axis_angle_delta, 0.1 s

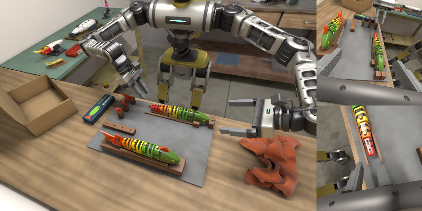R 421 -62 100, 4 51 -86, 99 -11 -1, 26. L 508 276 165, -12 -92 -38, -99 13 0, 110. Base. Camera 899 217 595, -63 -29 -72, -34 94 -7

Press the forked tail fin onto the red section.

right position: -0.5 -4.6 0.6; rotation: -0.38 -0.06 0.92 3.3
